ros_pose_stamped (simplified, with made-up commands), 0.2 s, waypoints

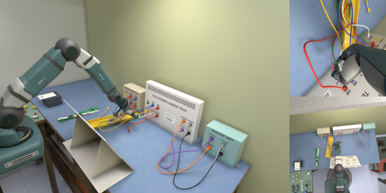R 693 -51 90, 58 -61 -54, 36 78 -50, 1, tips 18 35 107, 19 56 108, 7 45 63. Base. Camera 16 -795 720, 63 65 -43, 73 -68 5
pose: {position: {x: 0.6930, y: -0.0508, z: 0.0903}, orientation: {x: 0.077, y: 0.875, z: -0.319, w: 0.357}}
gripper: {position: 0.0006}
thumb: {thumb_x: 0.0176, thumb_y: 0.0347, thumb_z: 0.1066}
index: {index_x: 0.0189, index_y: 0.0560, index_z: 0.1078}
middle: {middle_x: 0.0068, middle_y: 0.0447, middle_z: 0.0628}
base: {forward: 0.0000, left: 0.0000, turn_left: 0.000}

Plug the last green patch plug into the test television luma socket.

pose: {position: {x: 0.6911, y: -0.0453, z: 0.1006}, orientation: {x: 0.008, y: 0.888, z: -0.333, w: 0.317}}
thumb: {thumb_x: 0.0184, thumb_y: 0.0407, thumb_z: 0.1035}
index: {index_x: 0.0197, index_y: 0.0509, index_z: 0.1054}
middle: {middle_x: 0.0068, middle_y: 0.0447, middle_z: 0.0633}
base: {forward: 0.0001, left: 0.0000, turn_left: 0.000}
